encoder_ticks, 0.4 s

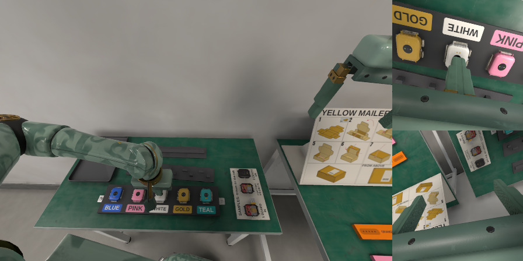R joints 129 48 -95 111 -107 124 -159, 410 -212 400, 0 0 -100, 0 100 0, 110. L joints 73 51 -101 131 87 -94 125, 311 186 54, 0 0 -100, -19 98 0, 0. Torso joints 328. Base. Camera 147 18 584, 66 15 -74, 22 -98 0
3513,2594,970,3308,831,3461,237,110,2876,2623,904,3541,3037,974,3465,0,328,0,0,2048

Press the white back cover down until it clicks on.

3512,2594,969,3308,831,3460,237,110,2987,2636,920,3640,3183,895,3555,68,329,0,0,2048
